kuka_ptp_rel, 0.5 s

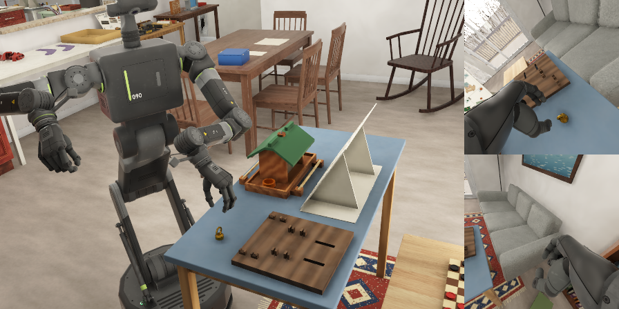R joints 26 90 -17 126 67 -58 73, 429 -349 339, 22 35 -91, 92 -38 8, 11, tips 18 29 107, 18 65 108, 7 44 74, -10 40 66, -21 39 60. L joints 49 7 -61 87 8 -99 82, 518 15 124, 3 -3 -100, -89 -45 -1, 38, tips 15 -20 124, 24 -73 126, 6 -73 125, -10 -40 66, -22 -39 60. Torso joints 363. Base. Camera 1542 -494 860, -78 44 -44, 52 85 -8

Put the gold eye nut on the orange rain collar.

R: PTP_REL {A1 0.03, A2 -0.05, A3 0.03, A4 0.02, A5 -0.01, A6 -0.09, A7 0.00}
R: GRIP(11.4)
L: PTP_REL {A1 -2.14, A2 -1.93, A3 -3.43, A4 -8.62, A5 -1.28, A6 7.40, A7 1.54}
L: GRIP(38.1)
